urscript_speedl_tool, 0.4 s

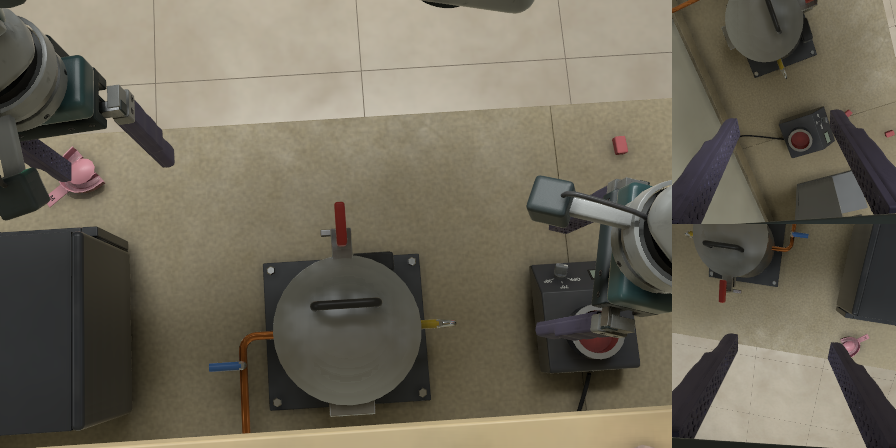R -189 580 152, 12 99 -10, -99 11 -11, 80. L 187 591 56, -15 99 -5, 19 8 98, 80. Camera 1083, 0 99 17, 100 0 0

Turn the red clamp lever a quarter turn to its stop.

speedl(in_tool([-0.003, 0.003, 0.024, 0.00, 0.00, 0.00]), a=5) # right
rq_move(0) # right
speedl(in_tool([-0.003, 0.002, 0.024, 0.00, 0.00, 0.00]), a=5) # left
rq_move(0) # left
